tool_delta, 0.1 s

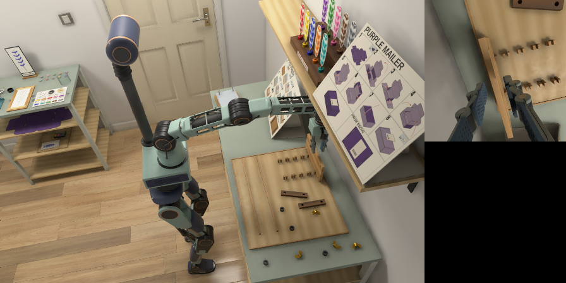R 355 1223 1025, 2 100 0, -99 2 -12, 32. Base. Camera 1399, -9 73 67, 99 12 0

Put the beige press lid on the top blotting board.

R501499507
